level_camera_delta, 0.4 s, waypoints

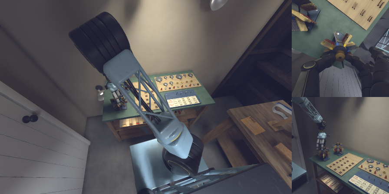R -254 723 583, 3 100 -4, 62 -6 -78, 25, tips 0 -26 175, 30 94 176, 0 22 177, -30 94 176. Camera 903, 0 79 62, 100 0 0

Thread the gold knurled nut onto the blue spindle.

R500501500500492500502t500499500i500500501m500501500r500500500
